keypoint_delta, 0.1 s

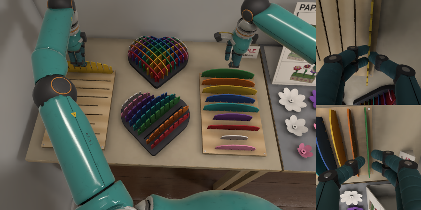R 265 694 539, 1 100 5, 4 -5 100, 10, tips 0 -14 146, 12 13 147, -12 13 147. L -267 733 561, 0 100 -6, 4 6 100, 0, tips 0 8 144, 12 -6 146, -12 -6 146. Base. Camera 819, 1 89 46, 100 -1 0

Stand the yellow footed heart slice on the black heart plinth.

R500500500500500496500500505t500500500i500500499m500500499 L503477498500500501500500501t500477487i500518490m500519490 B500500500
